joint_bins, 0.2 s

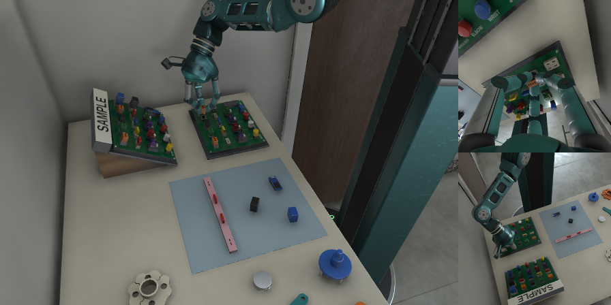R joints 33 9 68 43 -78 87, 400 -113 818, -2 5 -100, -63 -78 -3, 8, tips 0 -13 152, 9 5 152, -12 7 153. Torso joints 839. Base. Camera 274 686 1370, 5 -74 -67, -100 -6 0

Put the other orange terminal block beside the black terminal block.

127 129 126 128 129 128 0 128 128 127 128 128 128 127 127 127 128 128 128 128
